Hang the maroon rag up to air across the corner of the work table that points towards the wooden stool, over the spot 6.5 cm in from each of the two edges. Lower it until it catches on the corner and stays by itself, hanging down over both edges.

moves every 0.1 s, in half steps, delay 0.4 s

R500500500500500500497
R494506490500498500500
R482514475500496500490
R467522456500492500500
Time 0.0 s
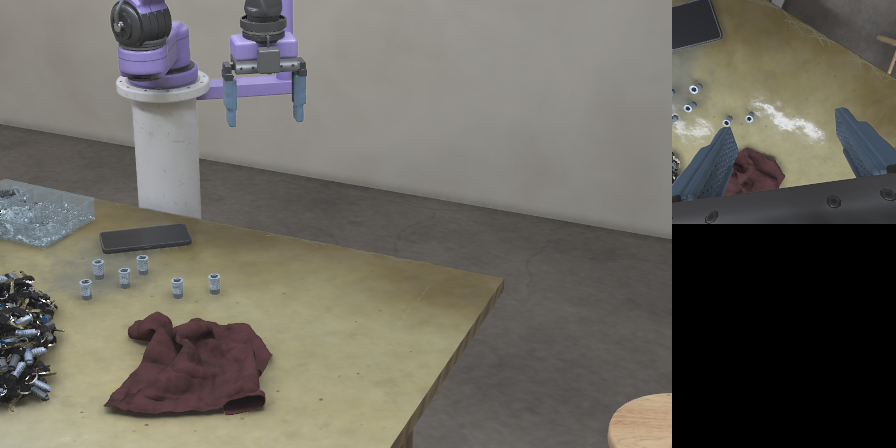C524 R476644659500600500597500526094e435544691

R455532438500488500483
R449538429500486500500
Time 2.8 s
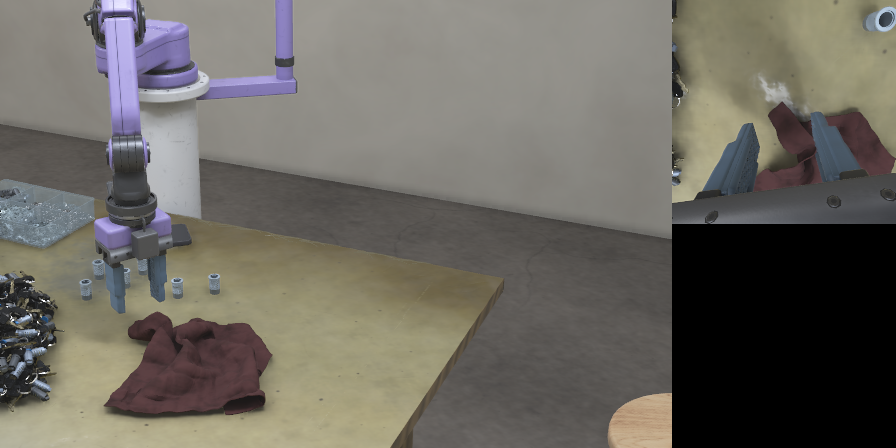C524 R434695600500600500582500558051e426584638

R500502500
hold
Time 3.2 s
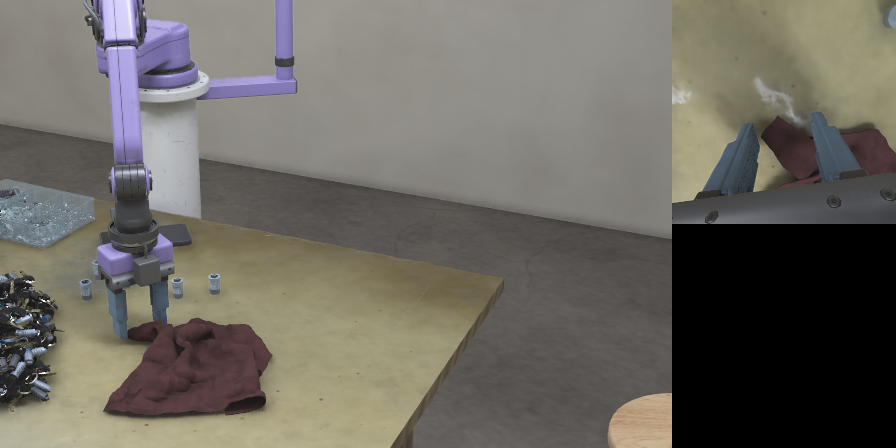C524 R434703600500600500582500557051e427589636

R500500500500500500460
hold
R500500500500500500460
hold
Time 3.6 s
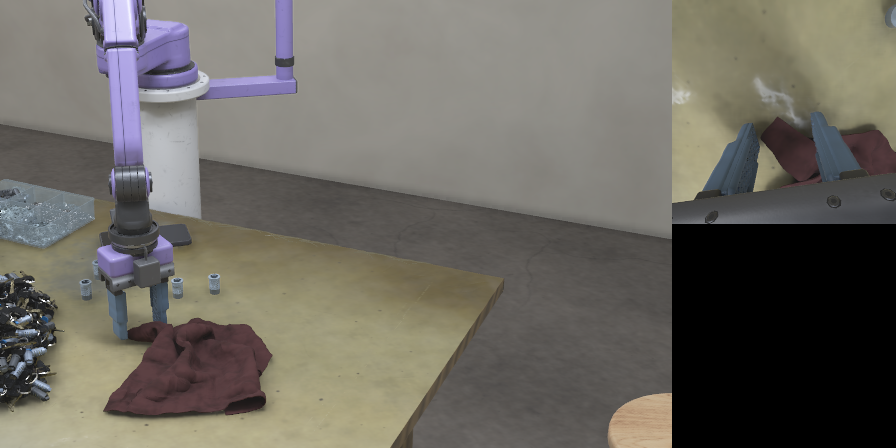C524 R434703600500600500582500557051e427589635

hold
hold
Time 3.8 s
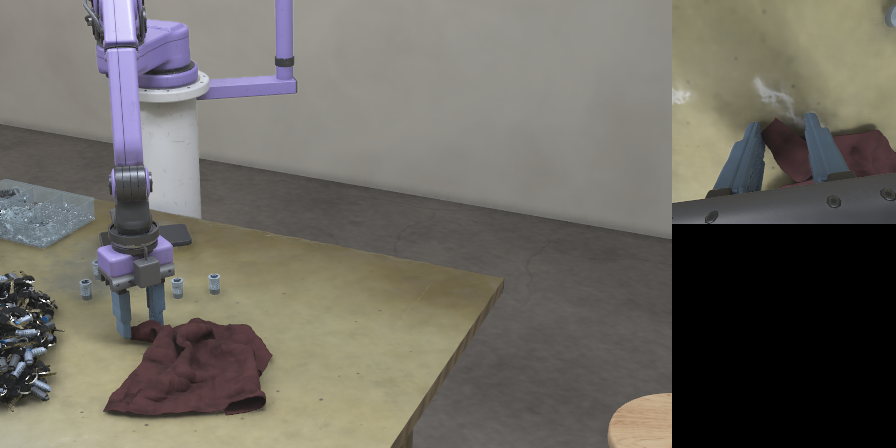C524 R434703600500600500582500557012e427589635

R512482499500496500500
R526462498500492500500
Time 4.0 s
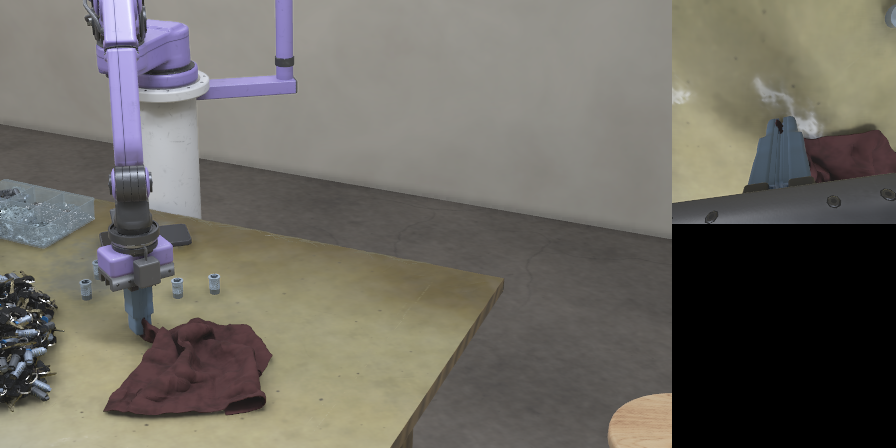C524 R434703600500600500582500557003e427589635

R542444497500486500500
R554430496500480500500
R559422495500478500500
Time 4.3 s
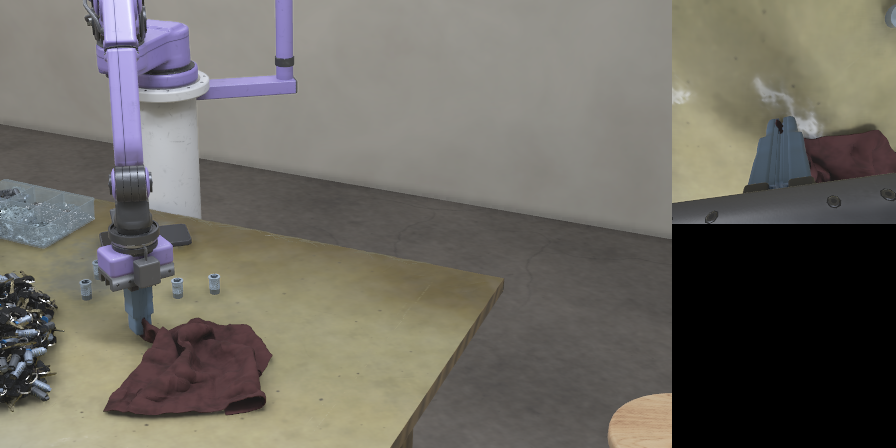C524 R434703600500600500582500558003e427588636

R559420495500480500500
R561420496500480500500e522466532
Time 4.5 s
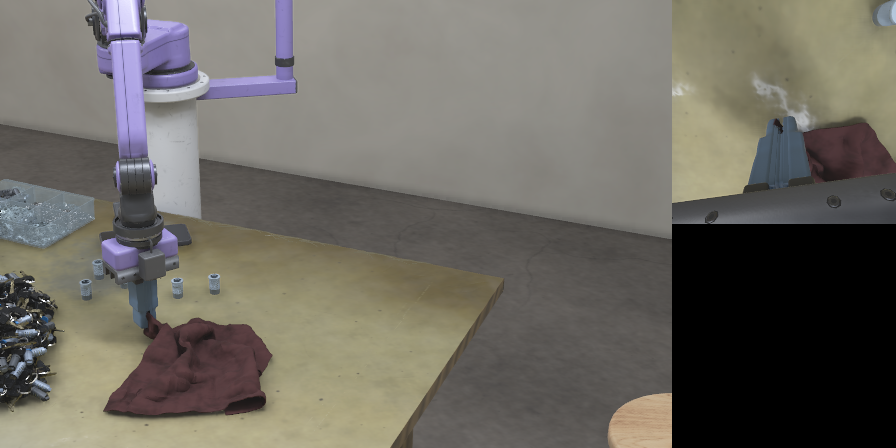C524 R437697600500600500579500561003e430584638

R561422496500478500500
R562424498501478498500
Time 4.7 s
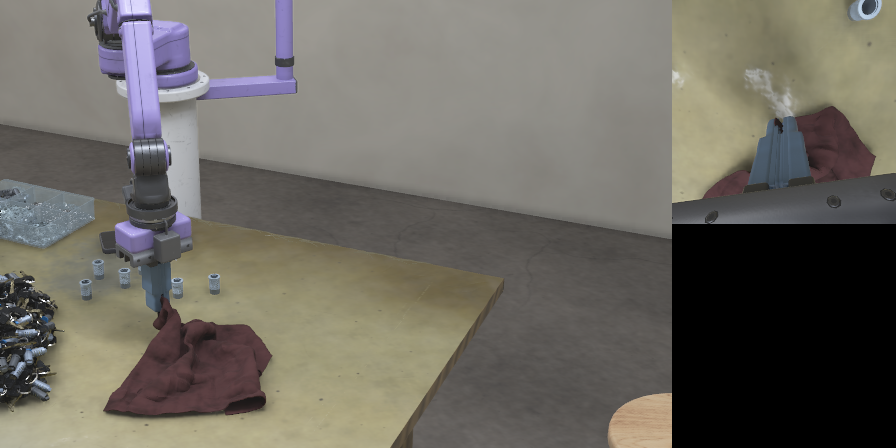C524 R444689599500600500574500567003e433578641

R567424501499478497500
R569428502498480499500
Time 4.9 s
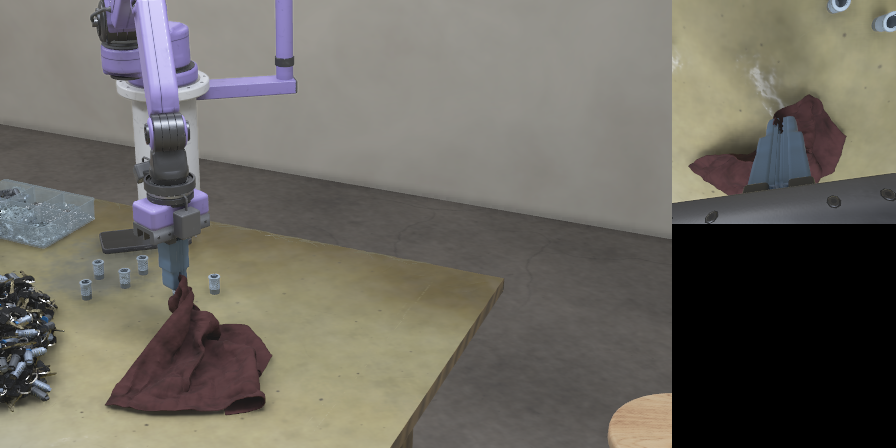C524 R451680599500600500569500573003e436574645

R572430504498480499500
R576434506496480498500
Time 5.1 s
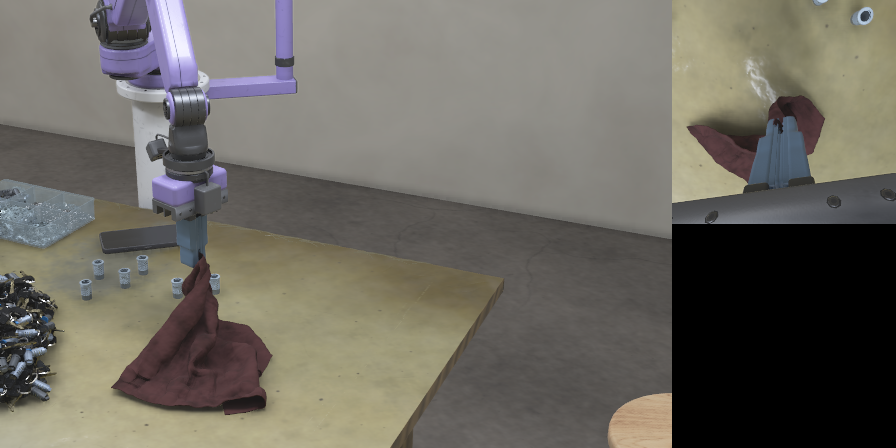C524 R458671599500600500562500578003e438571648

R577436508495480497500
R579438512495480497500
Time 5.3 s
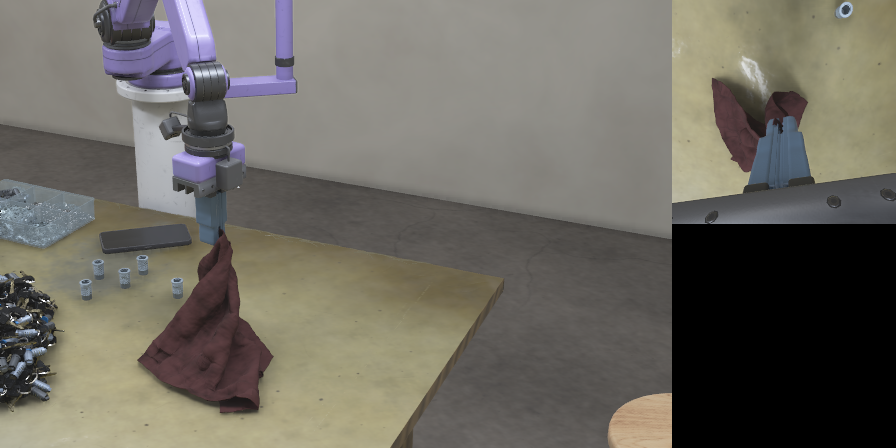C524 R465663599501600499555500583003e442568651

R581442513495480497500
R583446514495482497500
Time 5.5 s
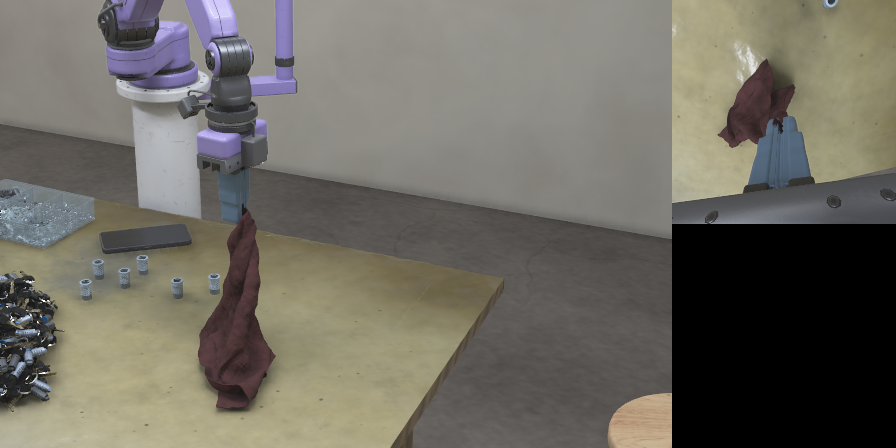C524 R473655599501600498549501587003e445566654

R584448517495482497500
R584448517493482496500
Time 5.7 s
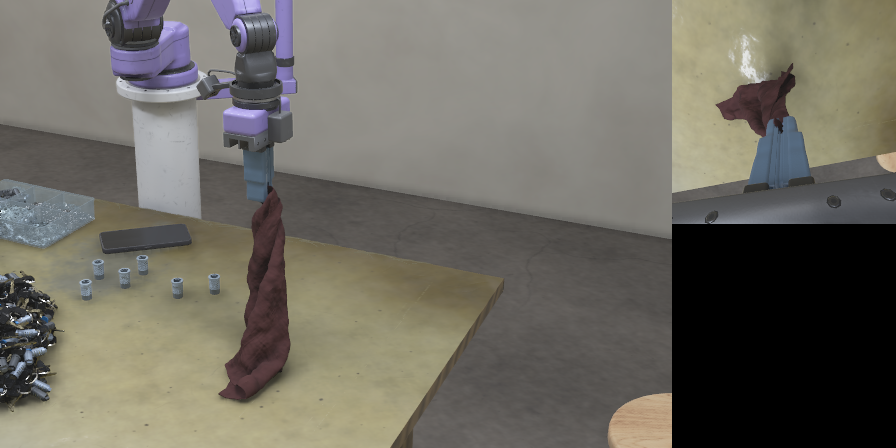C524 R482648601502600496542502591003e449564656

R584448517493482496500
R584448517495482497500
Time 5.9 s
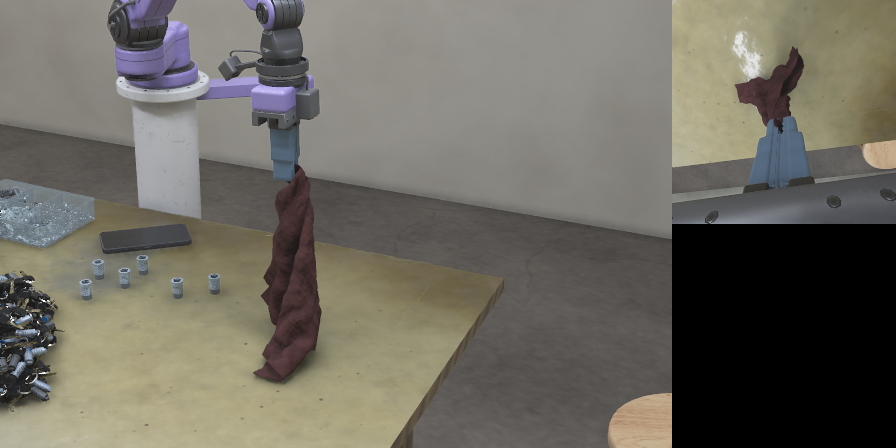C524 R491641602503600494535504594003e453564658

R584450517495482497500
R582452516493482496500
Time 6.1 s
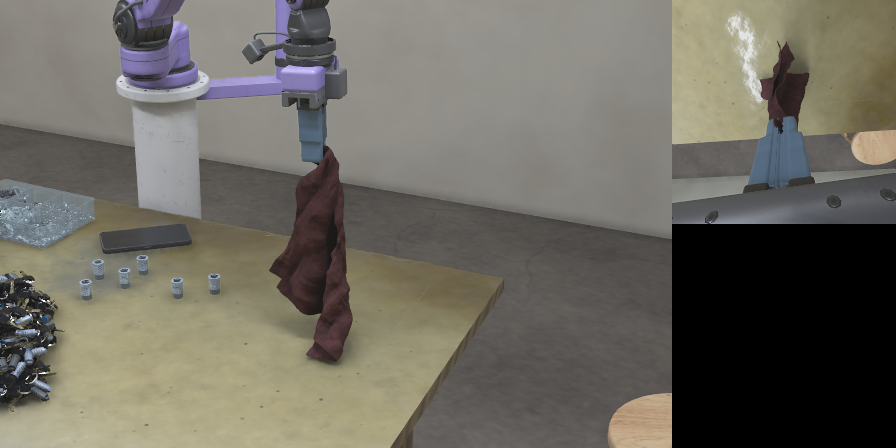C524 R501635604505600493528506596003e458563661

R576454515493482496500
R561464514496486498500
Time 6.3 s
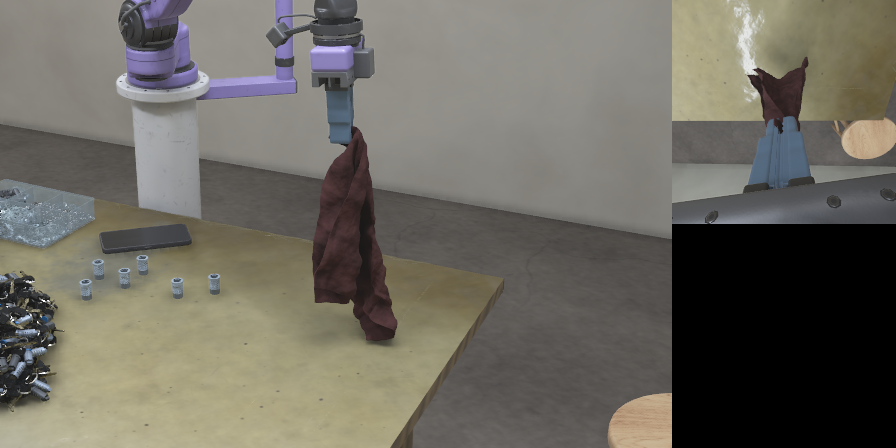C524 R510629606507599490522508597003e463564662

R541474508496492498500
R521488504498496499500
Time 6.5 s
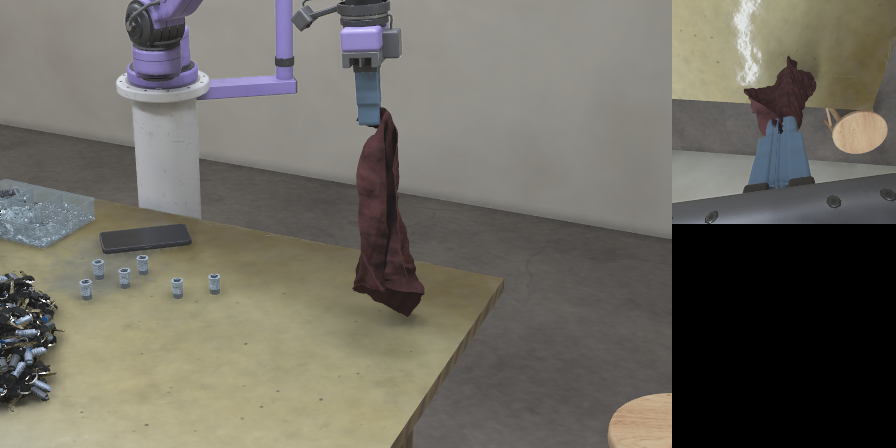C524 R520624608508599489515510598003e469566663

hold
hold
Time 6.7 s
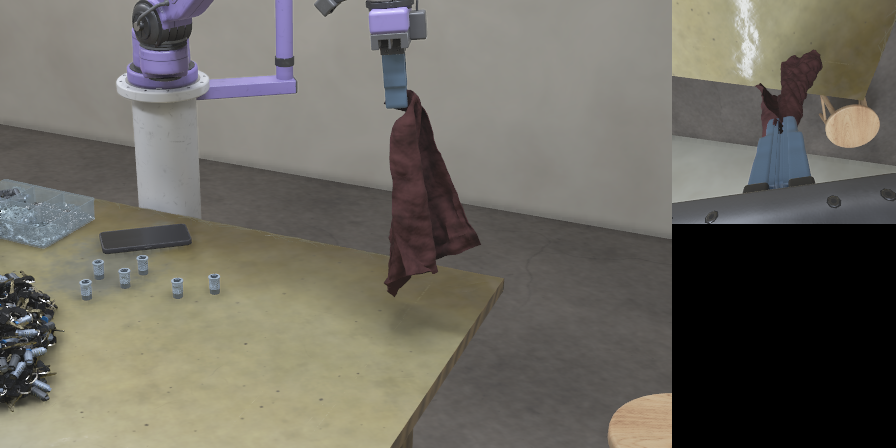C524 R528619610510599487509512599003e474568663

hold
R503500499499500497500
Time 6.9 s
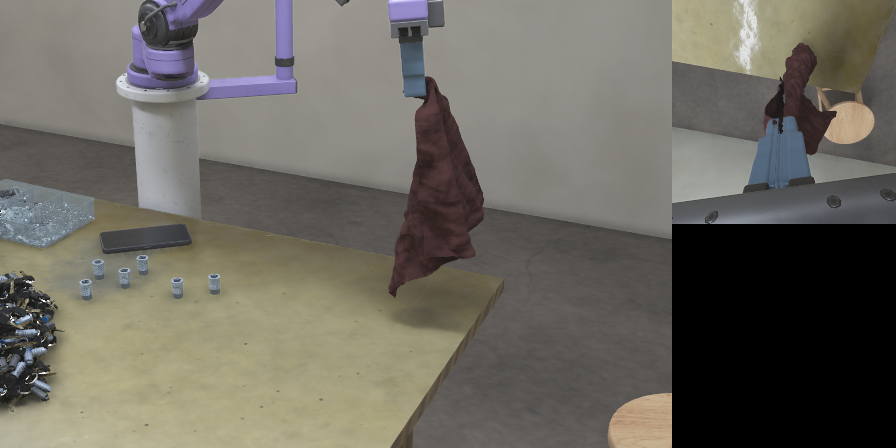C524 R531616611511598486506513599003e476568664

R524502497497500494500
R547504495493498492500
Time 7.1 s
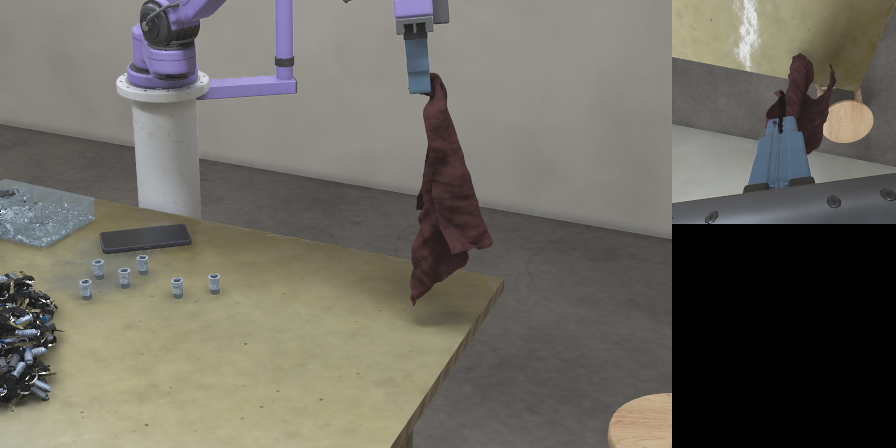C524 R532616611511598487506513599003e476568664

R575506494489498487500
R597510492486500484500
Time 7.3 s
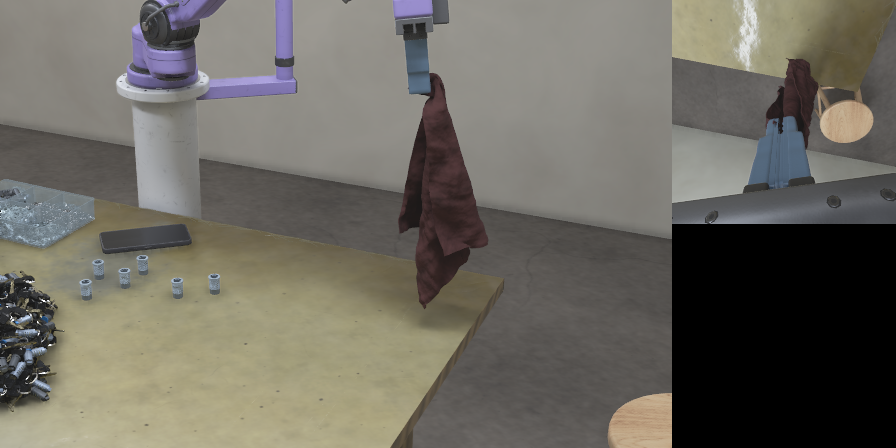C524 R532616611512598487506513599003e475568664

R603520493487500482500e561558500
R595534495490500486500
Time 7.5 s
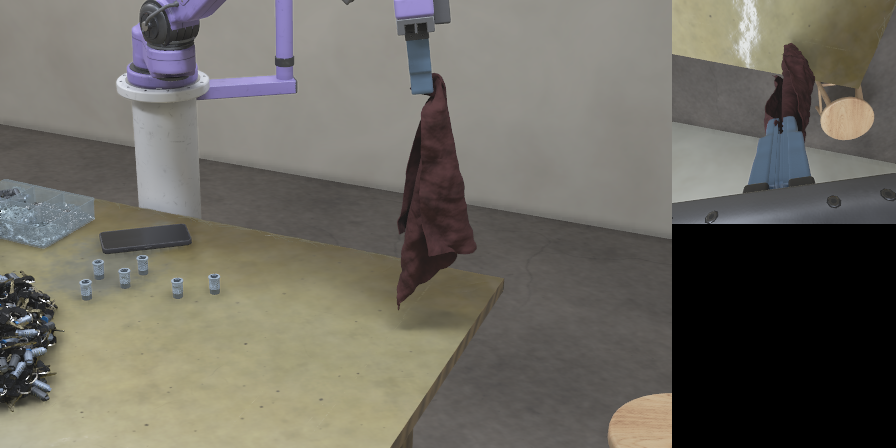C524 R535617611514598485506514599003e478570664

R565562500
R532588508504500502500
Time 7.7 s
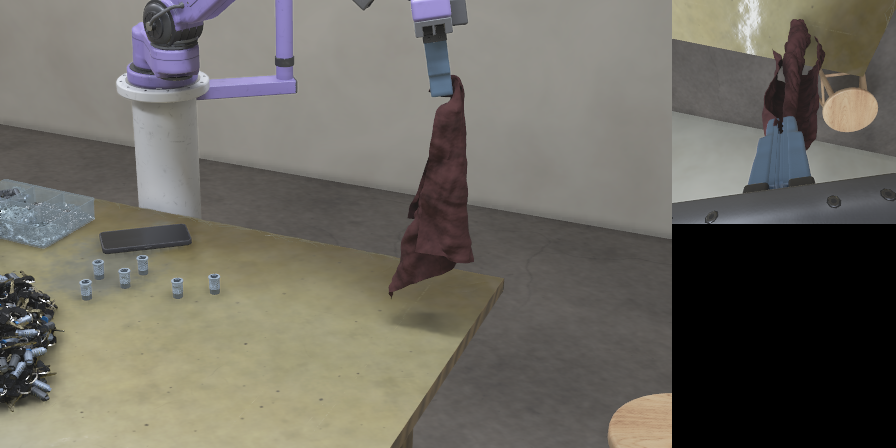C524 R545617610519596481507518598003e484575664

R489592517512502511500
R456580529518504518500
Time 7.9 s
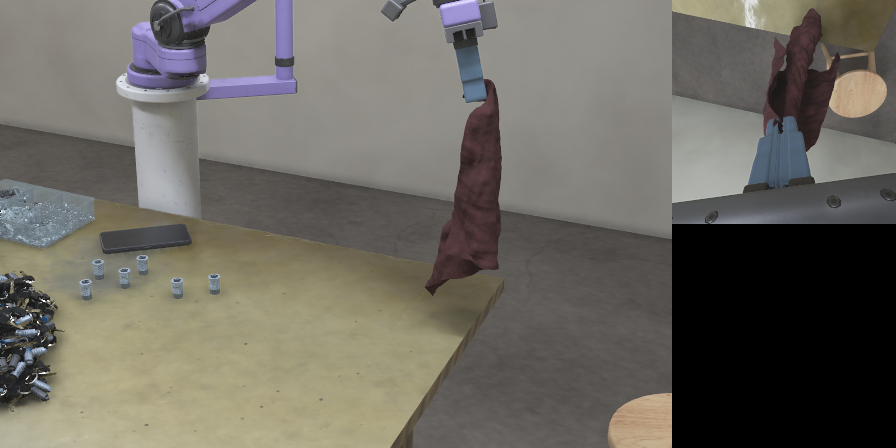C524 R556620609525594476508522597003e491582664

R428556535521506520500
R413534541524508524500
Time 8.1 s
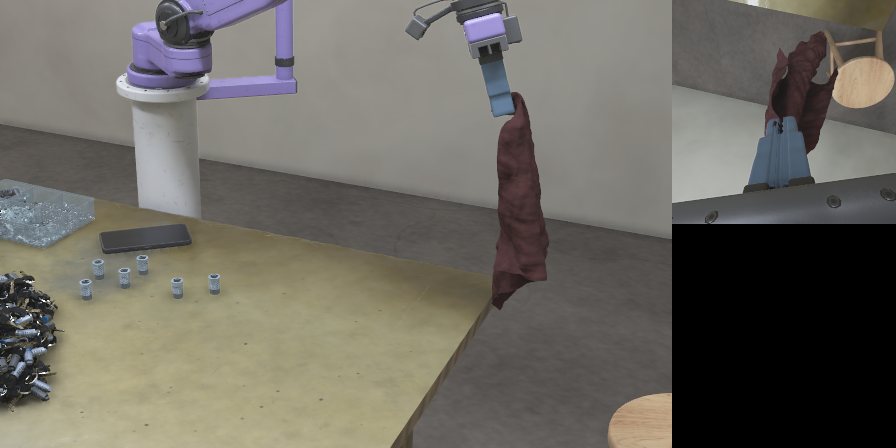C524 R562628610526593476508523597003e494586664

R410524543522510523500
R412528547518510518500
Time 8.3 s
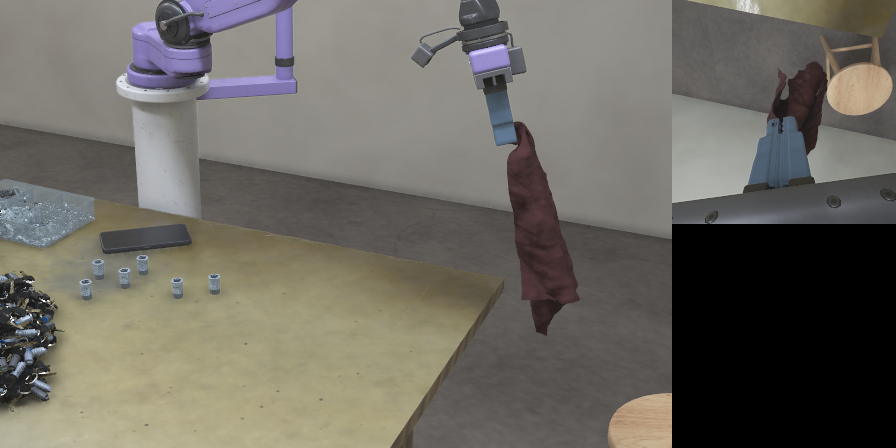C524 R559639612521596481508518598003e493586663

R420538546512510511500
R429550544508510506500e454472510
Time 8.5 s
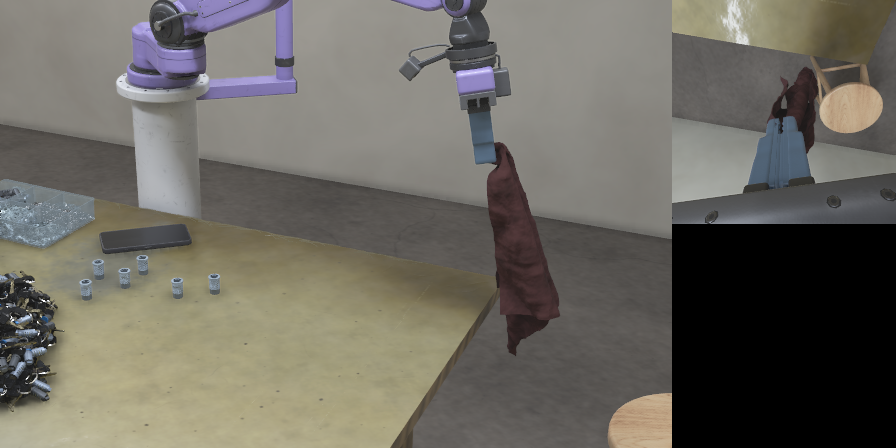C524 R551644616513598488510511599003e488582663

R439556547503512504500
R451560551502516501500
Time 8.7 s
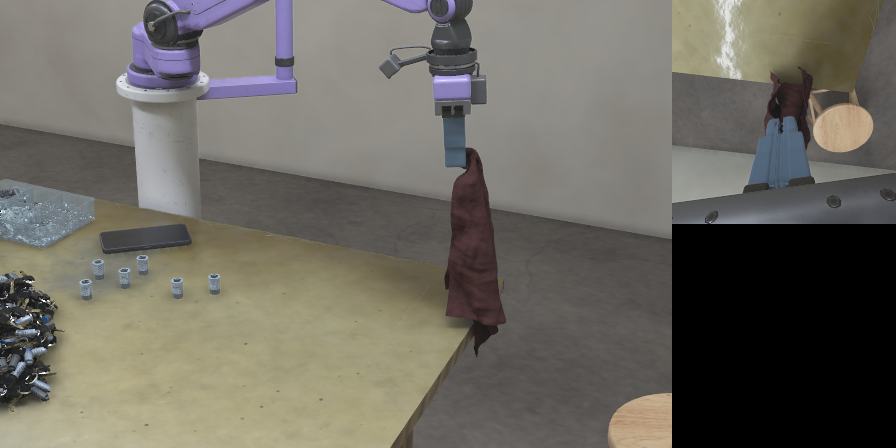C524 R541647621504600495513504599003e484577664

R468560558502520501500
R484560561500526500500
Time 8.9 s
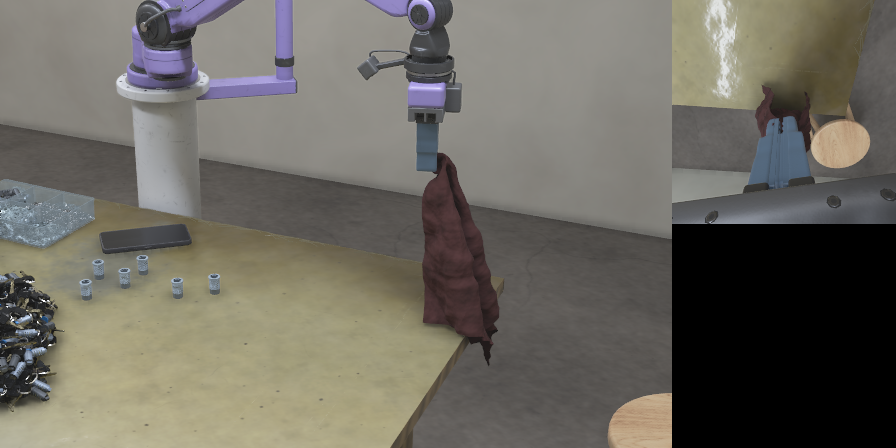C524 R532652626501600499517501599003e479574665

R497560566500530500500
R503558564500532500500
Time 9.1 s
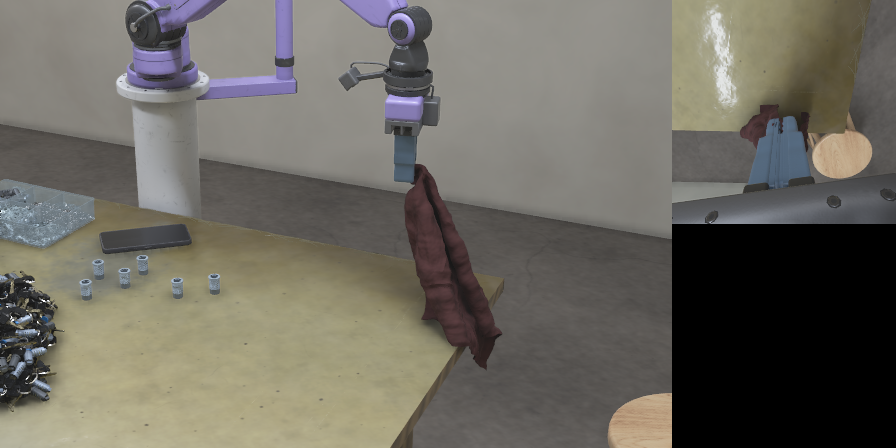C524 R526658631500600499522500598003e475571667

R507556565500532500500
R511556562500530500500
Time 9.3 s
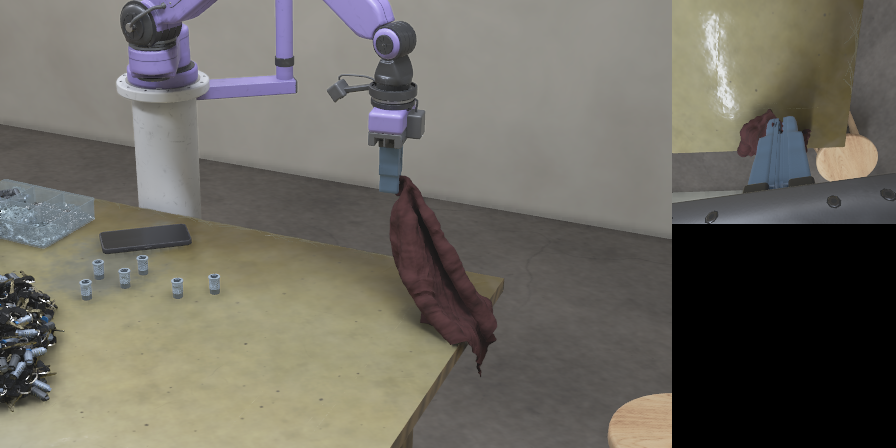C524 R523665638500600500531500595003e476571669

R514556559502530501500
R519554555501528498500
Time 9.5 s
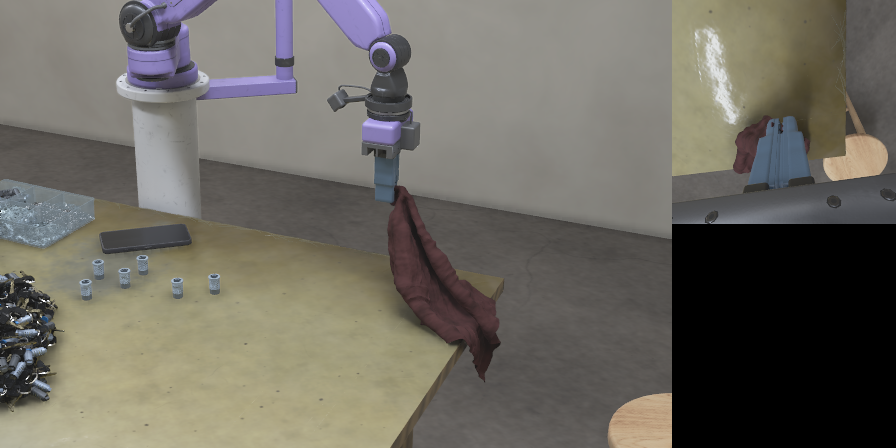C524 R523672645500600500542500591003e478572672

R523554550501528498500
R525554547500528500500
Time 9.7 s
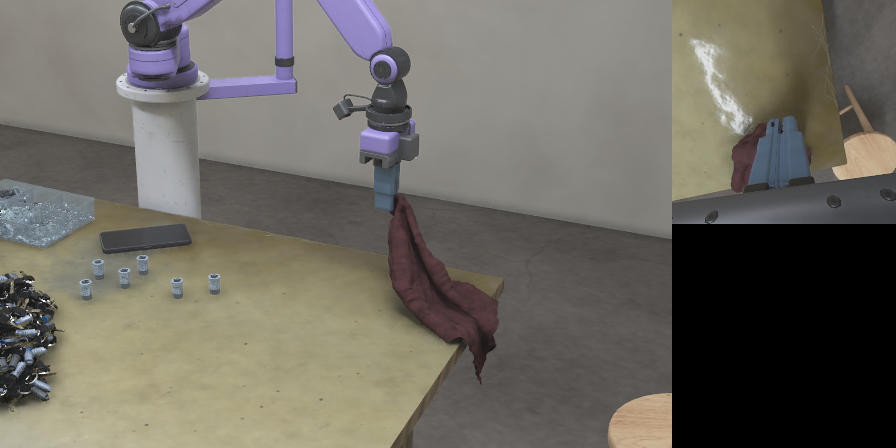C524 R523678652500600499553501585003e482574674

R526552545500526500500
R527550543500524500500e532542521
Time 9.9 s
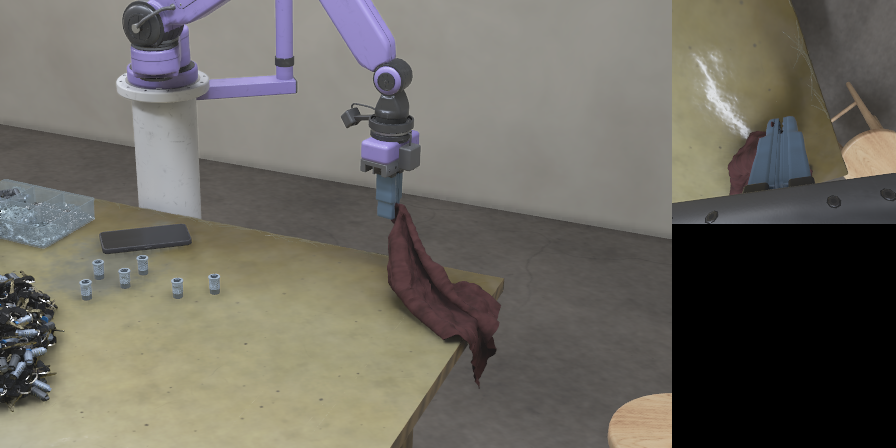C524 R525685659500600500562500579003e486577677

R521544538500522500500
R515534528500518500500
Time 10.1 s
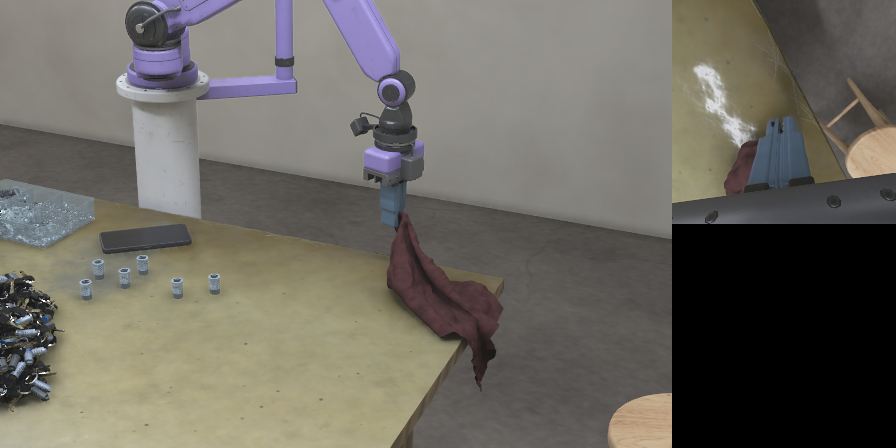C524 R528691664500600500570500571003e491581679

R510518514
hold
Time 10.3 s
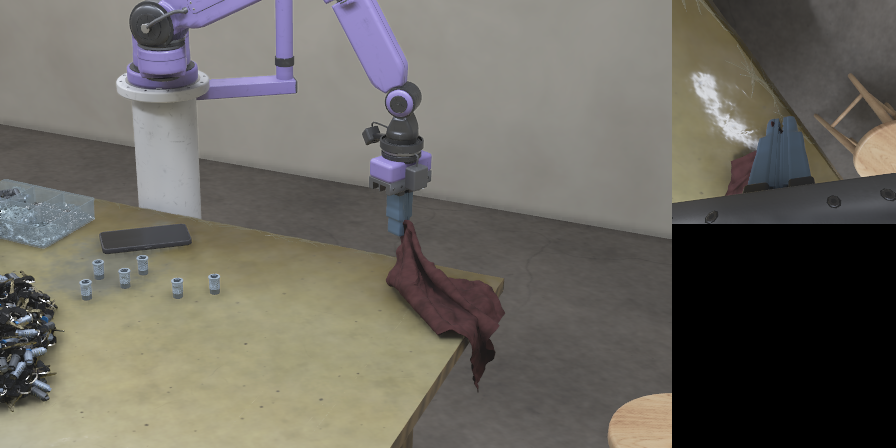C524 R531697670500600500577500564003e495585682

R500500500
hold
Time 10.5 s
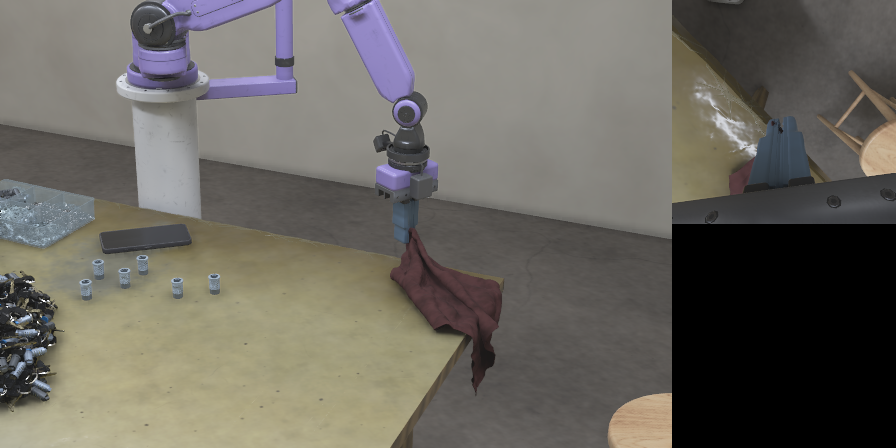C524 R533701673500600500581500558003e497589684

hold
hold
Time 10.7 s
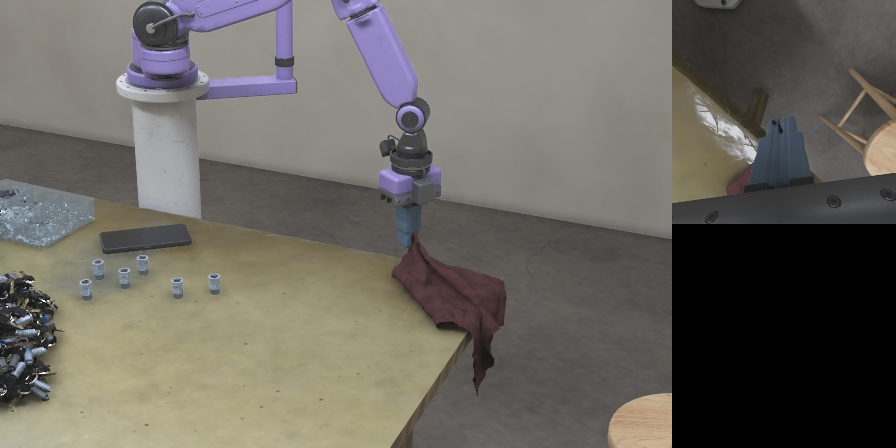C524 R534703675500600500583500556003e498589684

hold
hold
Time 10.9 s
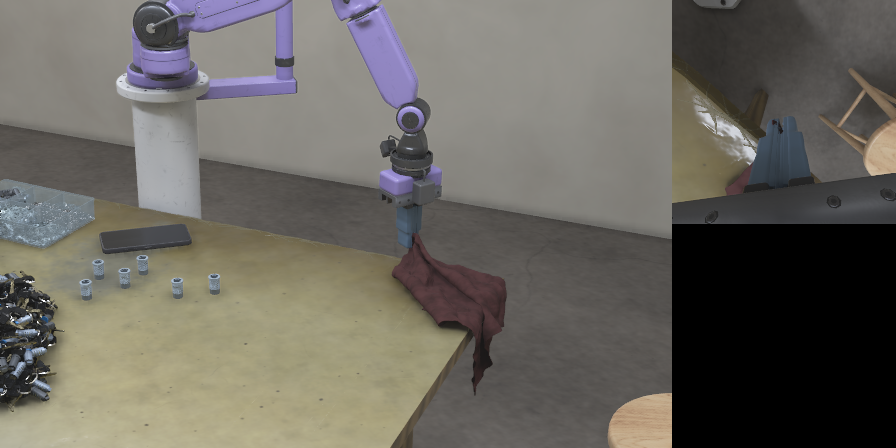C524 R534703675500600500583500556003e498589684

hold
hold
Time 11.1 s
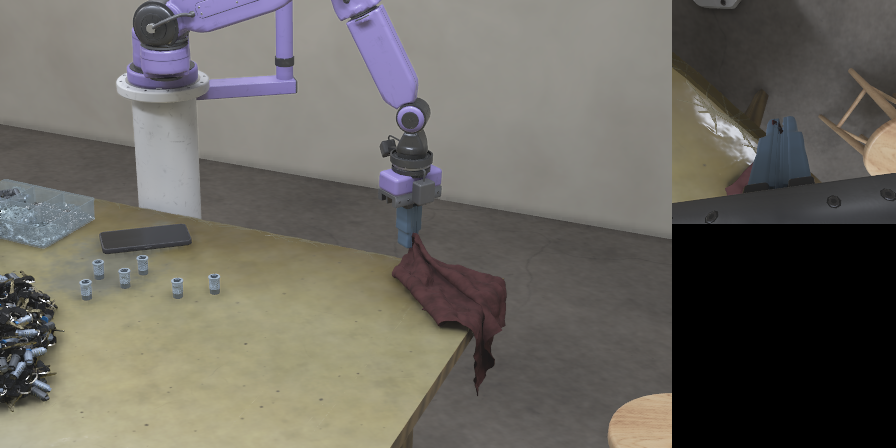C524 R534703675500600500583500556003e498589684

R491508509
R483518516
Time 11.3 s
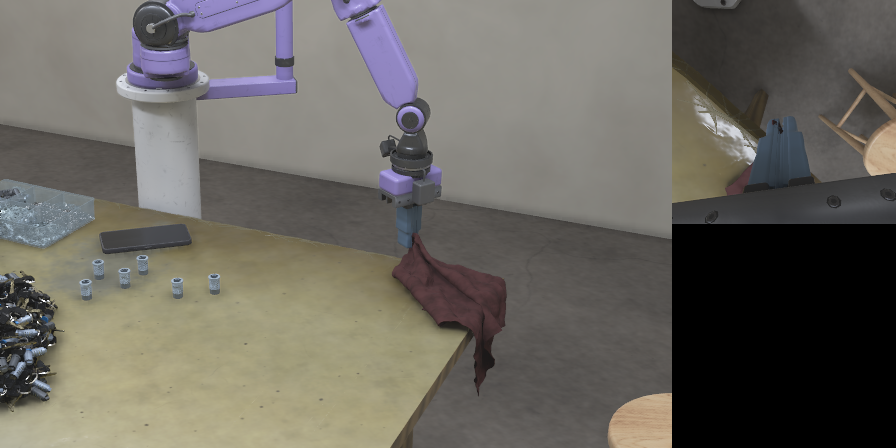C524 R534703675500600500583500556003e498589684

R483528516
R489534512
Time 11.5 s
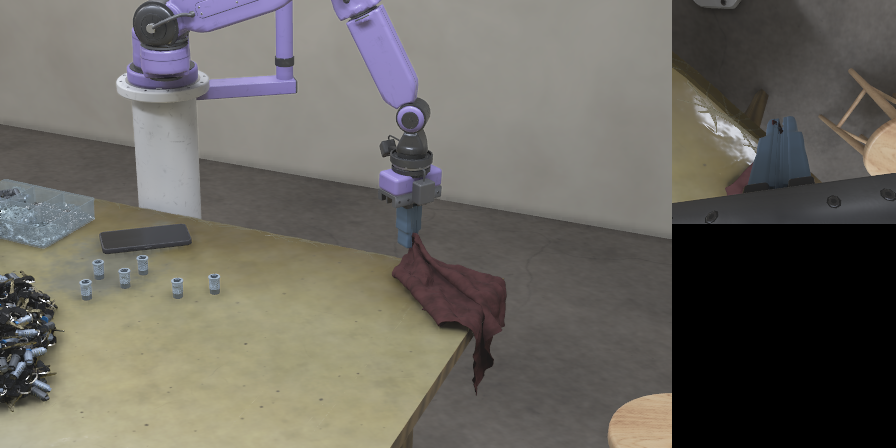C524 R534703675500600500583500556003e498589684

R494536508
R498530504
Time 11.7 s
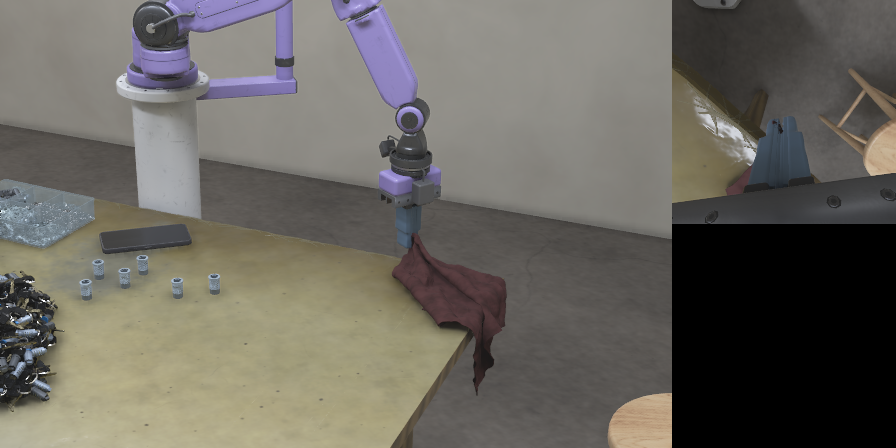C524 R532704676500600500583500556003e498590685

R499518502
hold
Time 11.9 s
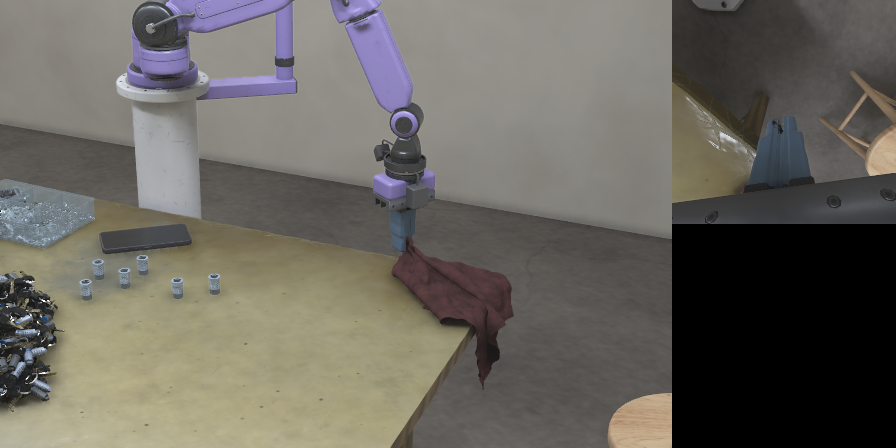C524 R531707677500600500583500556003e499592685

hold
hold
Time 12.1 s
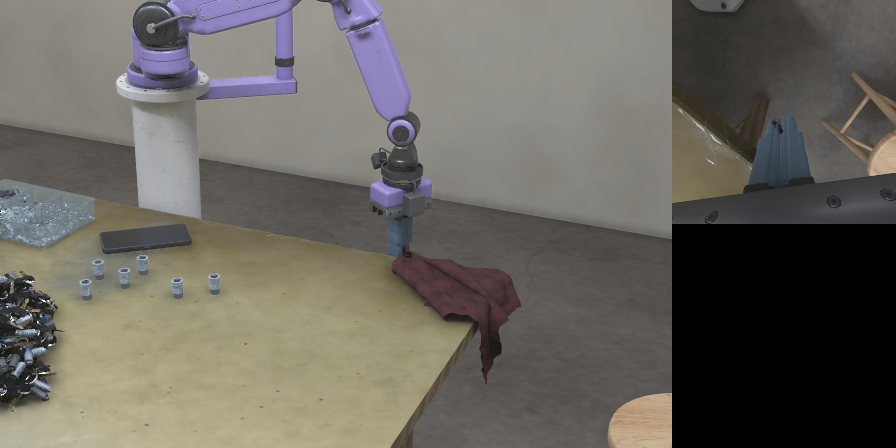C524 R530711678499600500583501556003e500595685

hold
hold
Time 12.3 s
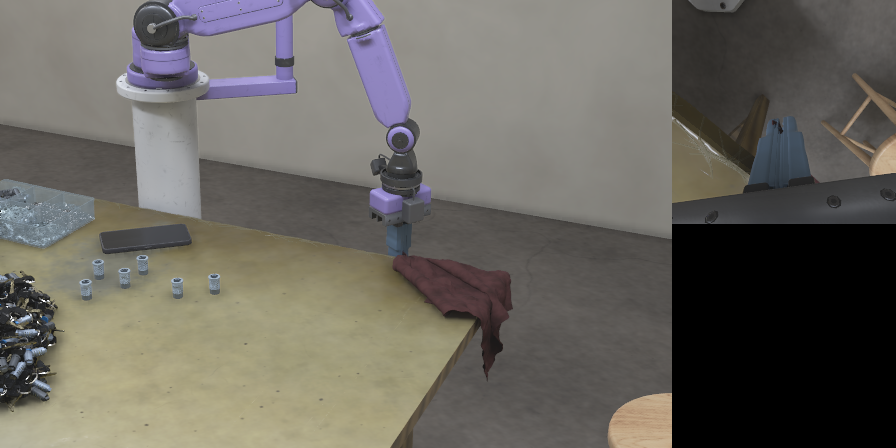C524 R530713678500600500583500556003e500596685

hold
hold
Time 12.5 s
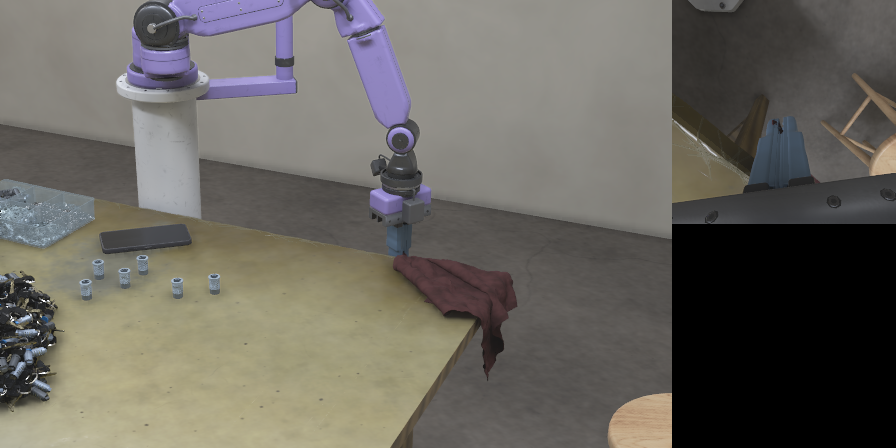C524 R530713678500600500583500556003e500595685

hold
hold
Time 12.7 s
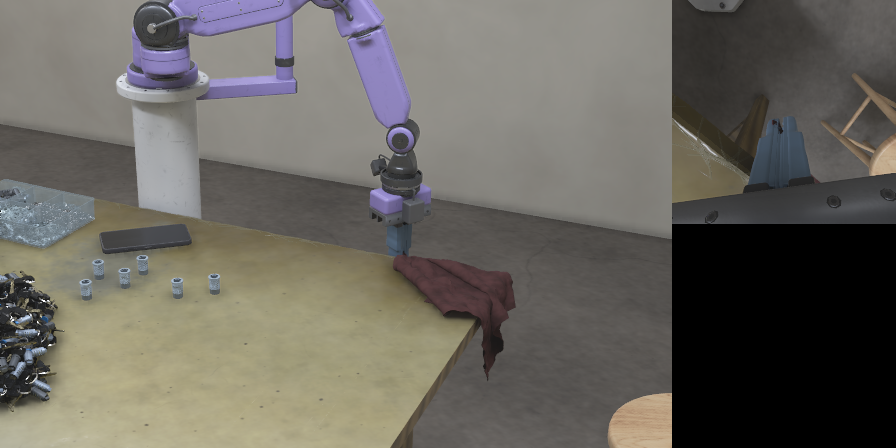C524 R530713678500600500583500556003e500595685

hold
R499476497
R499450493
R500428487
R504410479
R506406467500502500500
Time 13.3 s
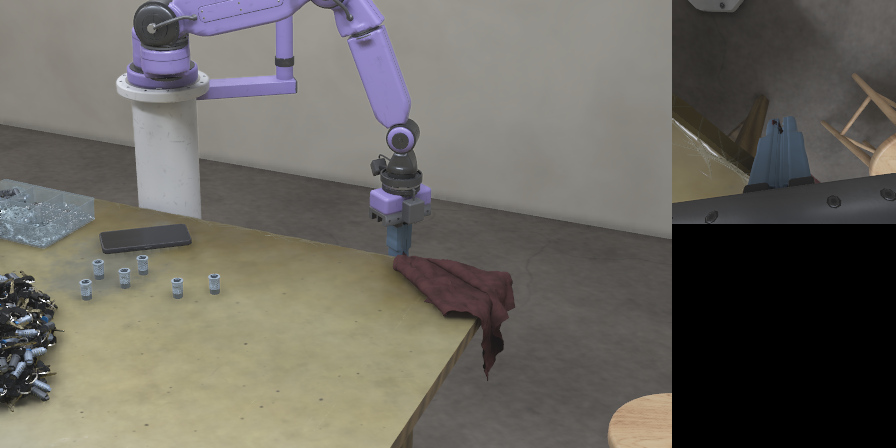C524 R530711678500600500583500556003e500594685

R506408454
R509412444500500500500
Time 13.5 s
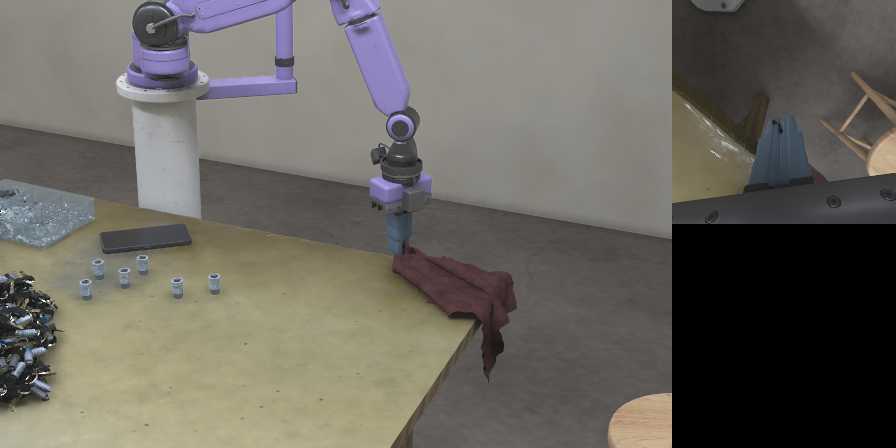C524 R530703677500600500583500556003e497587685

R511414440500496500500
R511416436500490500500
